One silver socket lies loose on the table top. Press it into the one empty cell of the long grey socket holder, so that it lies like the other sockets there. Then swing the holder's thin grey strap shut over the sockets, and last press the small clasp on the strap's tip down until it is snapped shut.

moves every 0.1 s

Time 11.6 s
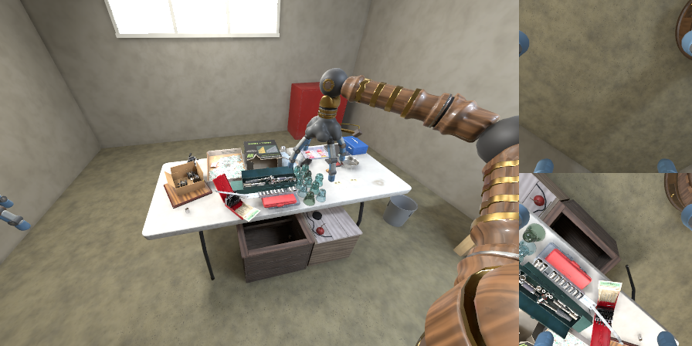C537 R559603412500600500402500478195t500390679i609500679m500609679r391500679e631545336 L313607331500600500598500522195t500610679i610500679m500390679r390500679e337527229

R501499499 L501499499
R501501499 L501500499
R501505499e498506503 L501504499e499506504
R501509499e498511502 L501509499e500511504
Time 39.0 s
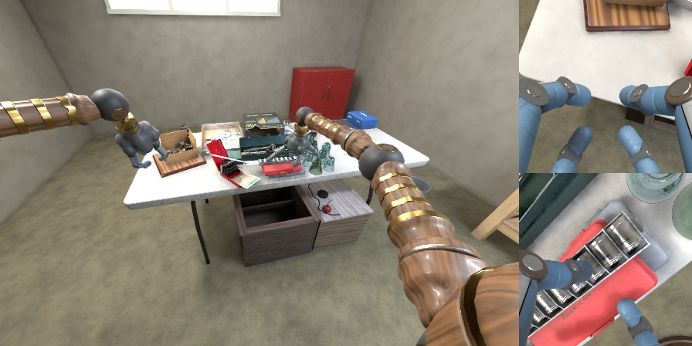C536 R549645480495597525519526405045t500468678i645500658m500533679r354500658e587574363 L396599418488585552528453584050t500534678i535500679m500465679r465500679e354532290

R501510497t500498502
R501503497
R500494497
R497484497t500498502
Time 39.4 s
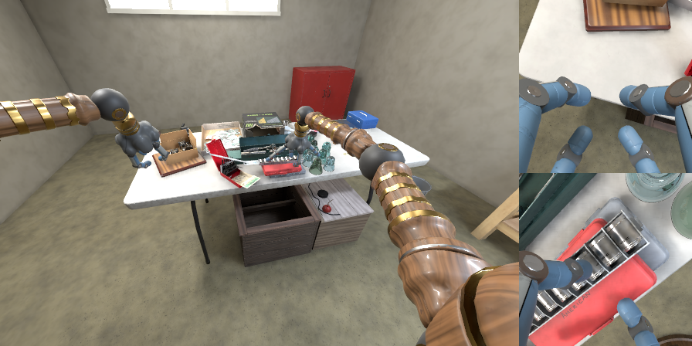C537 R549644479495597524519524405047t500467679i645500658m500533679r354500658e586573363 L396599417488585552528453584050t500534678i535500679m500465679r465500679e354532289

R492473495t500500501
R487465491t500501499
R484464490e491480502
R489477494e488487503
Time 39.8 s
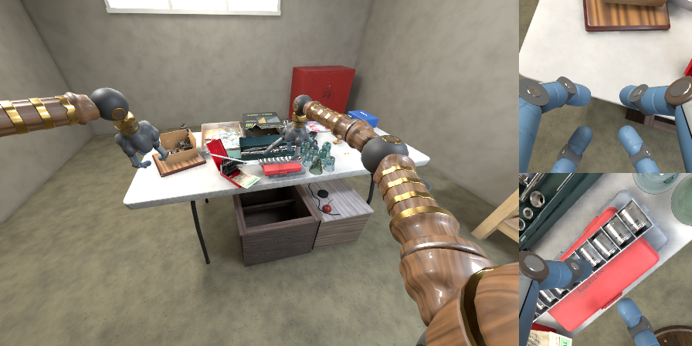C537 R544631476495597523519523405046t500467679i645500658m500533679r354500658e586566363 L396599417488585552528453584050t500534678i535500679m500465679r465500679e354532288

R496492498
hold
hold
Rm500500501
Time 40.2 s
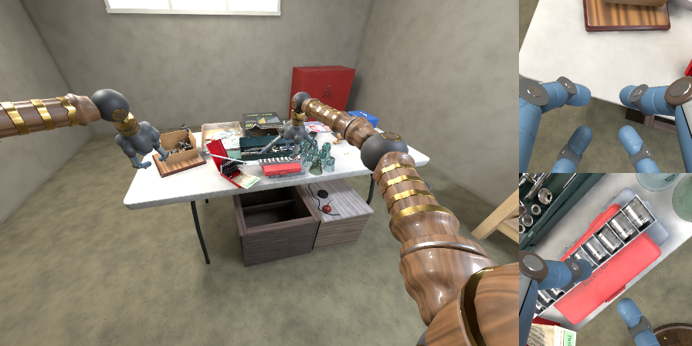C537 R543630476495597522519523404046t500467679i645500658m500533679r354500658e585566363 L396600417488585552528453584050t500534678i535500679m500465679r465500679e354532288

Rt500489504i496500504m500511504r505500504
Rt500468506i484500511m500535507r516500512
R500499498t500443505i472500518m500560504r528500518
Rt500441498i469500517m500565497r531500517
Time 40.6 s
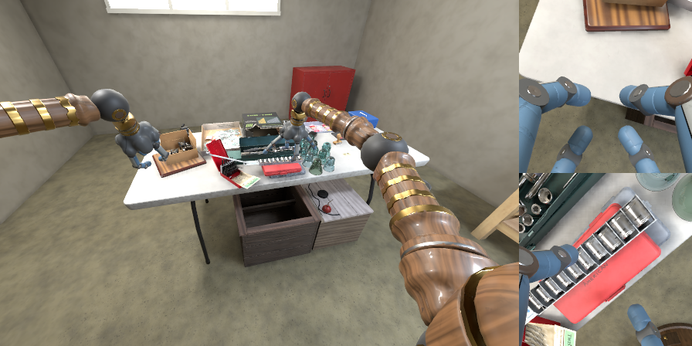C537 R543630476495597522519523404106t500437686i632500668m500563686r368500668e586566363 L396600417488585552528453584050t500534678i535500679m500465679r465500679e354532289

Rt500456494m500547493
Rt500475494i488500505
Rt500487497
hold
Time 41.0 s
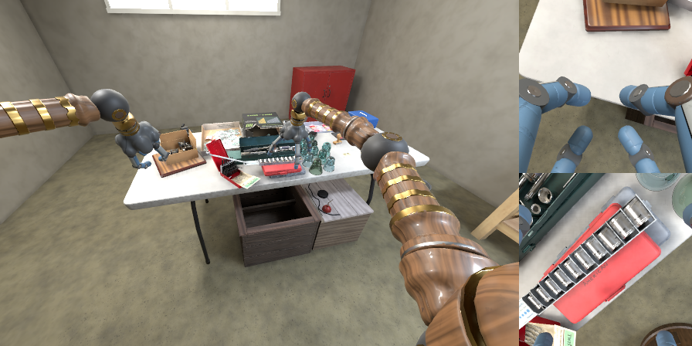C537 R543630476495597522519523404195t500390680i610500679m500609679r389500678e586566363 L396600417488585552528453584050t500534678i535500679m500465679r465500679e354532288

Rt500498499
R498498498t500506499i497500500m500498499r504500500
R486494493503498500500t500512500i491500500m500492500r509500500
R471488488506496499500t500513500i488500500m500488500r512500500
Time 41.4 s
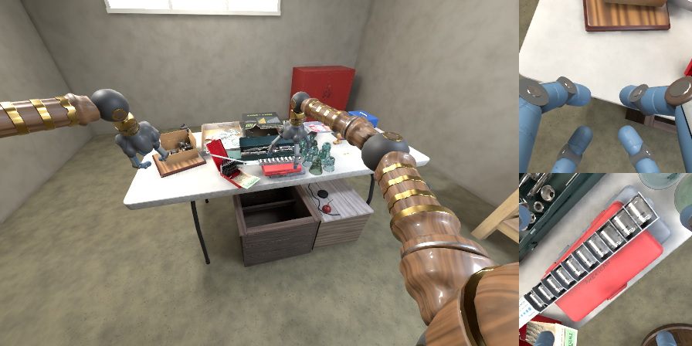C537 R540629475495597524520524405192t500394679i606500679m500606679r394500679e587565362 L396600417488585552528453584050t500534678i535500679m500465679r465500679e354532288

R458483483509494499500t500510500i489500500m500488500r512500500e507493498
R448480480511493499500t500507500i489500500m500489500r512500500e503489499
R444481480511493499500t500505500i489500500m500489500r512500500e497492500
R443484481511493499500t500505500i489500500m500489500r512500500e489493503
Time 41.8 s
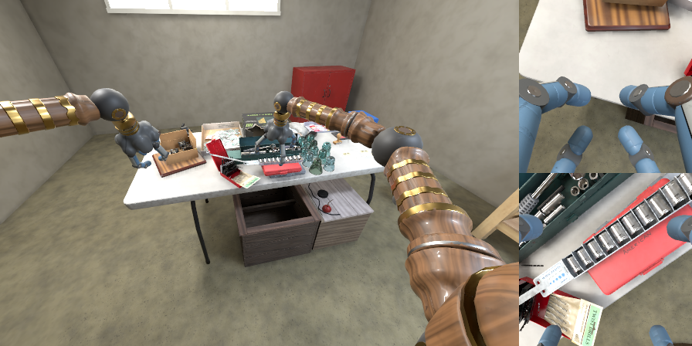C537 R519621468494592538529538412166t500406679i592500679m500592679r409500679e591560361 L396599417488585552528453584050t500534678i535500679m500465679r465500679e354532289

R442488483511493499500t500506500i489500500m500489500r512500500e482494505
R440492484511493498500t500507500i489500500m500489500r512500500e476497506
R440494486512493498500t500508500i489500500m500489500r512500500e472499507
R440498488512493497500t500509500i488500500m500489500r512500500e467501507
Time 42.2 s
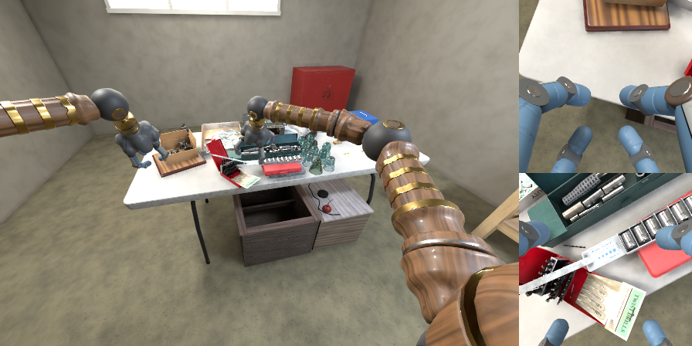C537 R493617462493585553539551424145t500414679i579500679m500578679r423500679e583557363 L396599417488585552528453584050t500534678i535500679m500465679r465500679e354532289

R440502490512493497500t500509500i488500500m500488500r512500500e462502507
R440507491512493497500t500509500i488500500m500488500r512500500e460506506
R440510493513493497500t500509500i488500500m500488500r512500500e455510506
R441512496513494496500t500509500i488500500m500488500r512500500e451514504
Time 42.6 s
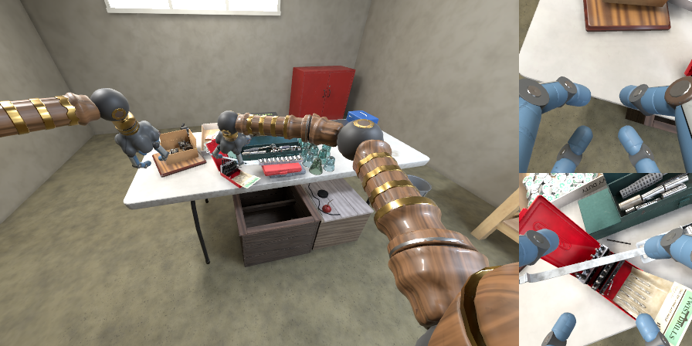C537 R466619460491574567550561439120t500425679i565500679m500565679r437500679e566558366 L396599417488585552528453584050t500534678i535500679m500465679r465500679e355532289

R447515499511495497500t500511500i488500500m500488500r512500500e452515502
R456516503509496497500t500512500i488500500m500488500r512500500
R472516509506497498500t500512500i487500500m500487500r512500500
R486516514504498500500t500512500i488500500m500488500r506500500
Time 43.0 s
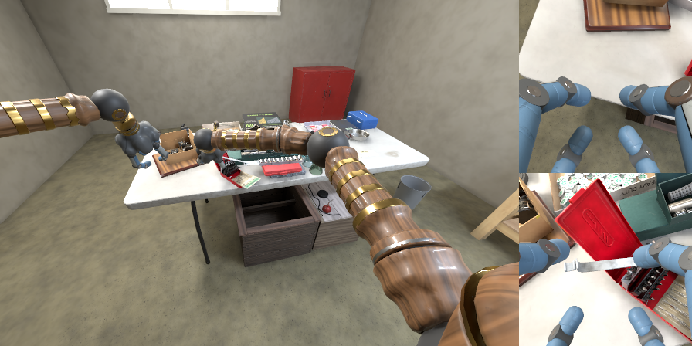C537 R446626462490565575556566450092t500439679i551500679m500551679r451500679e548564366 L396600417488585552528453584050t500534678i535500679m500465679r465500679e355532289

R497513515t500513500i494500500m500494500r505500500
R501510511t500513500i495500500m500495500r504500500
R502504506500500500500t500505500r501500500
Rt500503499i492500498m500493498r507500498
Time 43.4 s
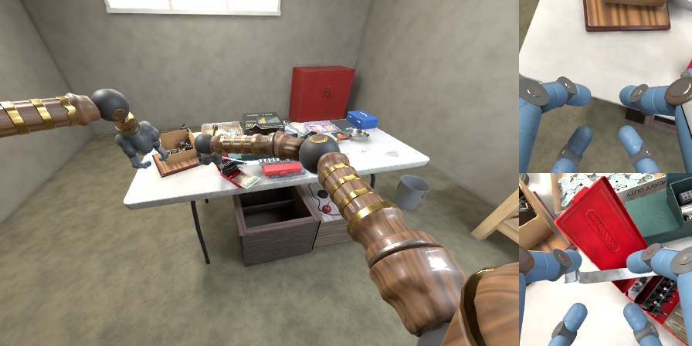C537 R444631467489564576557567452070t500453679i543500679m500543679r456500679e544568365 L396600417488585552528453584050t500534678i535500679m500465679r465500679e355532288

Rt500503500i499500500m500499500r501500500
Rt500503499i498500499m500498499r502500499
Rt500505499i496500499m500496499r504500499
Rt500501500i502500500m500501500r499500500
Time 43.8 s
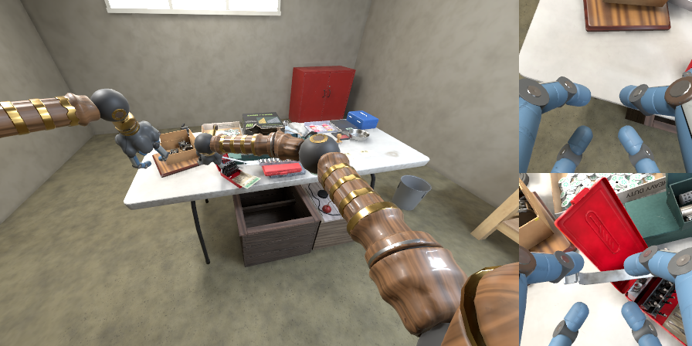C537 R444631467489564576557567452064t500456678i539500678m500540678r459500678e544568366 L396600417488585552528453584050t500534678i535500679m500465679r465500679e355532289

R502499500t500503499i498500499m500498499r503500499
R503499500t500500501i504500501m500504501r497500501
hold
Rt500500501
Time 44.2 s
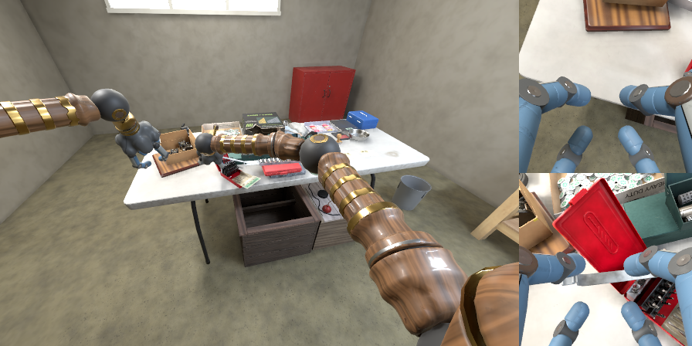C537 R445631467489564576557567452063t500458679i541500678m500541678r459500678e544568366 L396600417488585552528453584050t500534678i535500679m500465679r465500679e355532289

hold
hold
R495502505t500506500i495500500m500495500r505500500 Lt500495500i494500500m500506500r505500500
R490506512t500511500i489500500m500489500r510500500 Lt500490500i488500500m500511500r511500500
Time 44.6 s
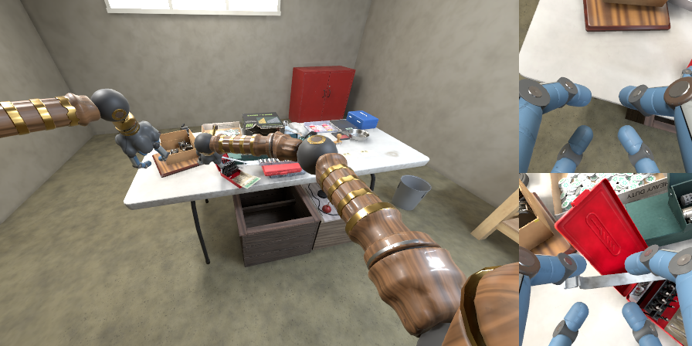C537 R443632469489564576557567452060t500461679i540500679m500540679r460500679e542569365 L396600417488585552528453584045t500532678i532500679m500467679r467500679e355532289

R490509514500501500500t500512500i488500500m500488500r511500500 Lt500489501i487500500m500512500r511500501
R493509513t500513500i488500500m500488500r511500500 Lt500489500i487500499m500513499r512500500
R497504508t500511500i488500500m500488500r512500500 Lt500495500i493500499m500506499r506500499
R501498502501501501500t500506500i495500500m500494500r510500500 Lt500495500i495500500m500506500r507500500
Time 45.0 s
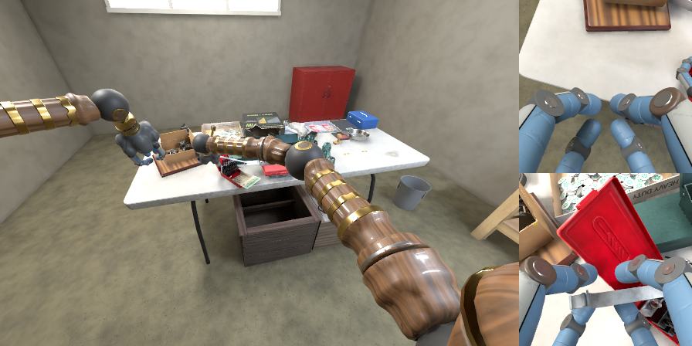C537 R440635474490564576556566451030t500476679i526500679m500526679r473500679e534573364 L396600417488585552528453584021t500520679i519500679m500479679r479500679e355532288

R503492499500502503500t500504500i494500500m500494500r505500500 Lt500494497i491500496m500508496r509500496
R505488499500502504500t500502499i497500499m500497499r502500499 Lt500498500i499500500m500502500r502500500
R508483500500504505500t500506497i491500496m500491496r506500496 Lt500495497i493500496m500507496r507500496
R512478501499506507500t500501500i499500500m500499500r502500500 Lt500501502i503500502m500498502r498500502
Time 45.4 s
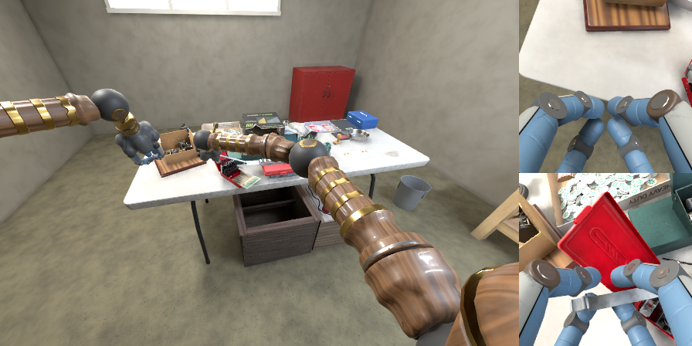C537 R442629474490564576549570448020t500481677i520500677m500520677r479500677e537571364 L396600417488585552528453584011t500516677i514500677m500485677r485500677e355532289

R518473502499508509500t500499501e514489502 Lt500501501e501505504
R525471503498509511500i503500502
R532467503498512515500
R536464504498514517500
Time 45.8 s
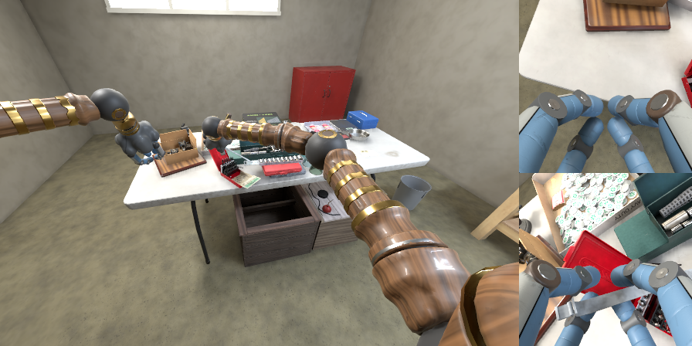C537 R454616476489564576525576440023t500478679i522500679m500522679r478500679e548565366 L396600417488585552528453584015t500518679i517500679m500483679r483500679e355532289

R537464504497515518500
R538466504496517520500
R542469505497518522500e531496500
R547472506497519523500
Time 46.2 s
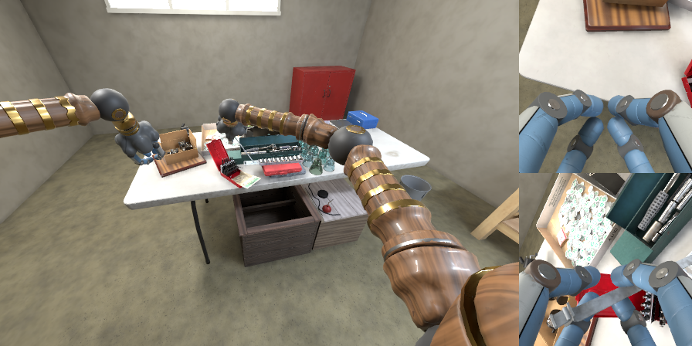C537 R471602478489564576484575435024t500478679i522500679m500522679r478500679e564562366 L396600417488585552528453584015t500518679i517500679m500483679r483500679e355532289

R551476507497521524500
R553481507496522525500
R553487507496522526500e534512495
R554492507496522526500
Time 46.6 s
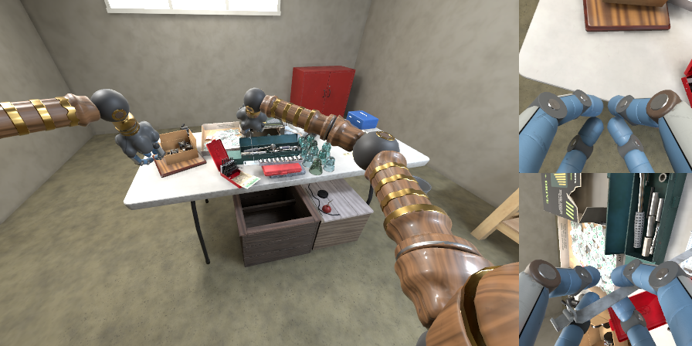C537 R494595481489564576438555445024t500478679i522500679m500522679r478500679e581566364 L396600417488585552528453584015t500518679i517500679m500483679r483500679e354533289

R555499507496522526500
R555505506497522526500
R553510507497522525500e527526491
R552515507497521524500 L503499500
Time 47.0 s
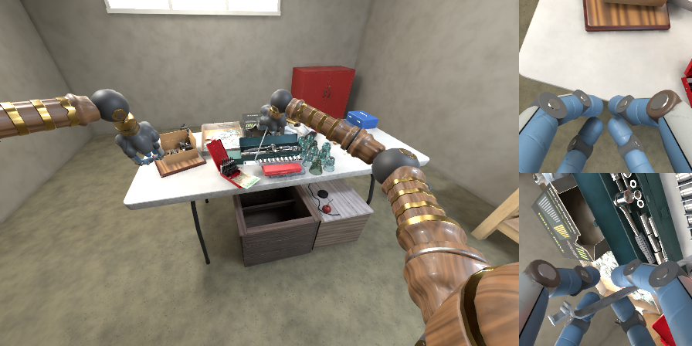C537 R517597485490564576407521469024t500478679i522500679m500522679r478500679e595575360 L396600417488585552528453584015t500518679i517500679m500483679r483500679e354532289

R550521506497520523500 L513502506501503501500
R548525505497519523500 L527504513502506502500
R544531505497518521500 L540507520503508502500
R541535505497517519500e511533488 L548509525505509502500
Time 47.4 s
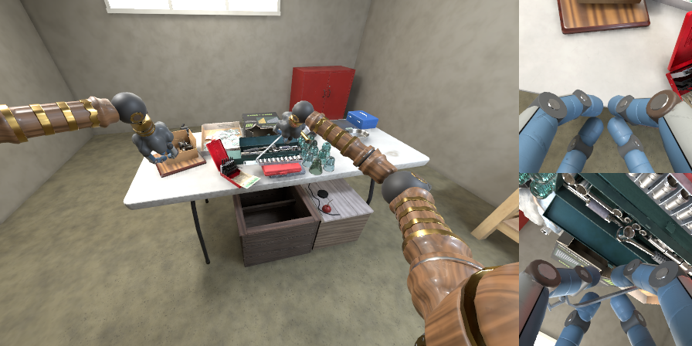C537 R538610487490564576401487497024t500478679i522500679m500522679r478500679e605591354 L409602424491583555537451579015t500518679i517500679m500483679r483500679e358534295

R536537505498516518500e509533487 L551509526505510503500
R530538503498515518500e504534488 L551508526505510503500
R524538502498514517500e500533489 L551509526505510503500
R519536501498513515500 L550509526505511503500
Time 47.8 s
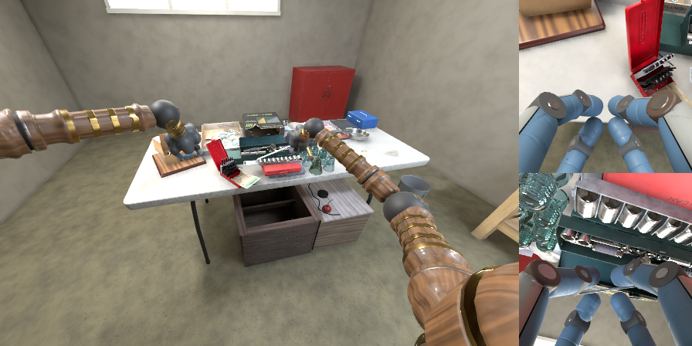C537 R550627489489564576410461520024t500478679i522500679m500522679r478500679e608605348 L432606437496579562551448569015t500518679i517500679m500483679r483500679e369539309

R515531501499511512500 L550509526505511502500
R510527500499510511500 L550509526505510502500
R506521500499508509500 L550509526506510503500
R503515499499506506500 L550508526506511503500
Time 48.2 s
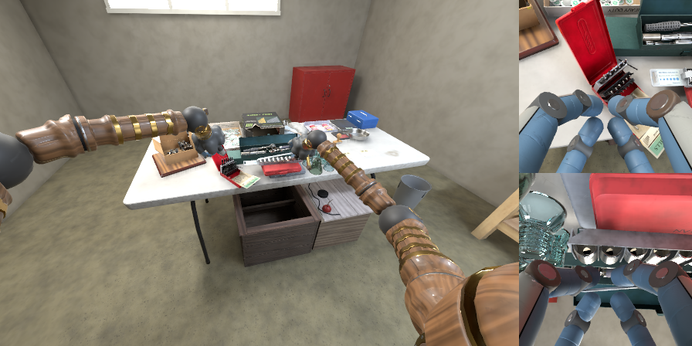C537 R555639490489564576421448532024t500478679i522500679m500522679r478500679e607616344 L455611449503574567563447556015t500518679i517500679m500483679r483500679e383545321

R502508495500503503500 L549509525505511502500
R500502491500501502500 L549508526505511502500
R501500487500501501500 L550508526506510502500e542518522
R502499485500501501500 L550508526506510502500
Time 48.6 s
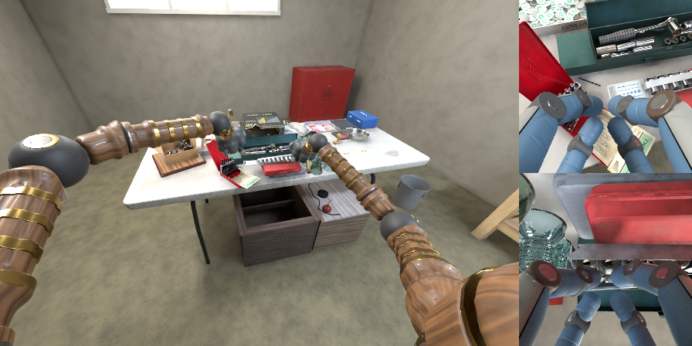C537 R555640486489564576423446535022t500480678i522500679m500522679r478500679e608620341 L477615461511570570573446542015t500518679i517500679m500483679r483500679e400552331

R503493482t500498501 L550509526505511503500
R502487480e510500494 L547508526505510503500
R501485482500501500500 L538506520505508502500
R501486486 L527503514504506501500
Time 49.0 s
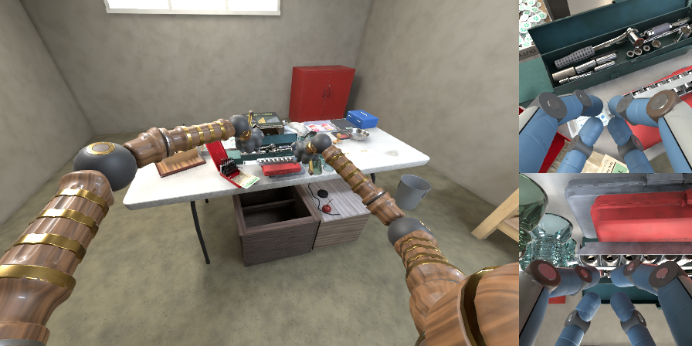C537 R556636478490564576424445535024t500478679i522500679m500522679r478500679e612621337 L496619471518567572580447528015t500518679i517500679m500483679r483500679e418559337

R499491492 L513501507
hold
hold
hold
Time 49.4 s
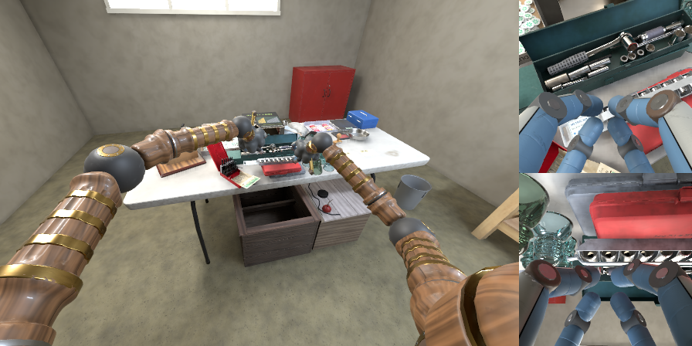C537 R556635477490564576424446535024t500478679i522500679m500522679r478500679e613621337 L499619473519566573580447527015t500518679i517500679m500483679r483500679e422561338

hold
hold
R499498498
R498498498 L499498498
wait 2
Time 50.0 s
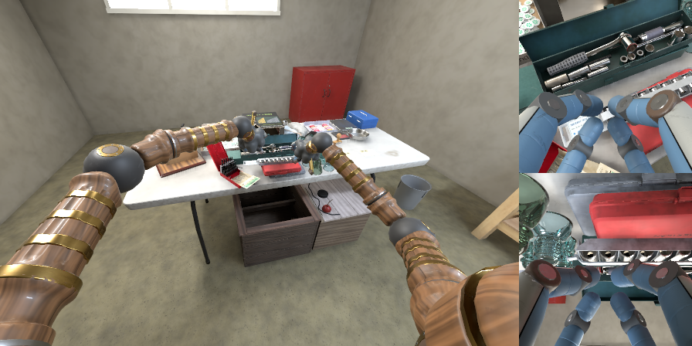C537 R556635477490564576424446535024t500478679i522500679m500522679r478500679e613621337 L499619473520566573580447527015t500518679i517500679m500483679r483500679e422561338

hold
Rt500503499r499500501
Rt500515498i500501502m500500502r500501502
Rt500531492i507503508m500507508r493502508
Rt500541485i509505509m500509509r491503509
Rt500535484i511504508m499511508r489503508
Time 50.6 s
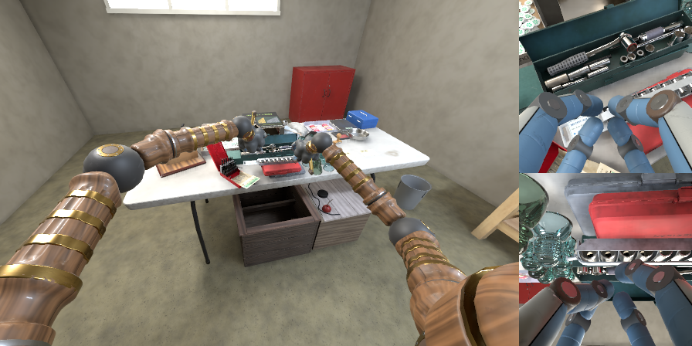C537 R556635477490564576424446535003t500506673i528503686m500529686r472502686e613621337 L499619473520566573580447527015t500518679i517500679m500483679r483500679e422561338

Ri503503503m499503503r497502503
Rt500509494i500501501r500501501
Rt500500499i497500499m500497499r503500499
Rt500496503i491498491m500487490r509499491
